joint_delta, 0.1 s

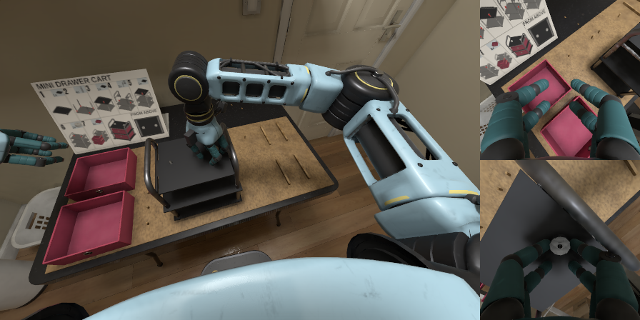R joints 94 15 -85 96 94 -96 -146, 416 18 229, 0 0 -100, -67 -74 0, 24, tips 18 -20 131, 19 20 132, -19 20 131, -19 -20 131. L joints 127 97 -113 108 104 -72 66, 469 409 278, 47 -33 -82, -58 -82 0, 30, tips 19 22 131, 19 -24 131, -19 -23 131, -19 22 131. Torso joints 648. Base. Camera 124 -12 598, 56 -11 -82, -19 -98 0

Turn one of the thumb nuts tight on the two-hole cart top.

R500500501497500504555483t500508497i500488495m500488496r500511496 L500500500500500500500499t500500500i500500500m500499500r500500500 B500500500
